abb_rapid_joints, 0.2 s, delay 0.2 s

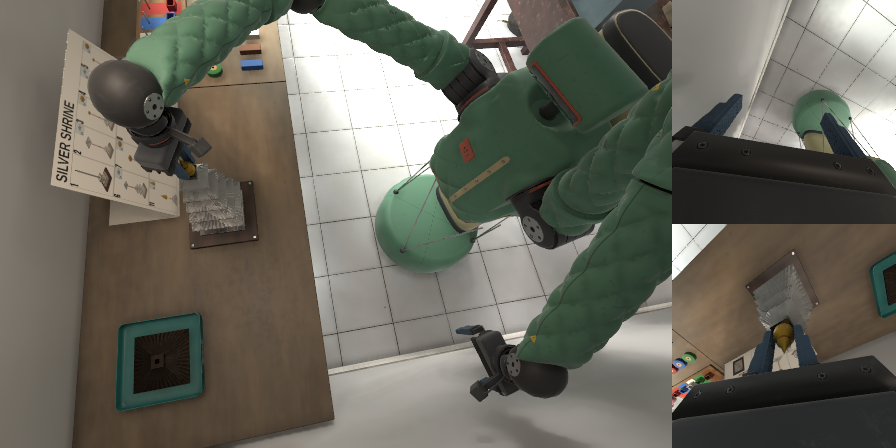R joints 117 27 -97 70 -70 103 -104, 899 -145 299, 0 0 -100, 53 85 0, 28. L joints 167 -11 140 137 26 43 123, 439 455 131, 0 0 -100, 0 -100 0, 110. Torso joints 379. Base. Camera 772 230 880, -19 -25 -95, -92 38 9
T_ROB_R: MoveAbsJ [116.8,27.1,-97.0,70.3,-69.7,102.6,-104.1], vmax, fine, tool0;
T_ROB_R: g_MoveTo 27.6;
T_ROB_L: MoveAbsJ [167.0,-11.4,140.5,136.8,25.7,42.8,122.8], vmax, fine, tool0;
T_ROB_L: g_MoveTo 110.0;
Set_torso [379.4];
Set_base [0.0,0.0,0.0];

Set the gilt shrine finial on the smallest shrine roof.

T_ROB_R: MoveAbsJ [119.6,26.5,-102.3,70.3,-66.0,100.0,-52.4], vmax, fine, tool0;
T_ROB_R: g_MoveTo 0.0;
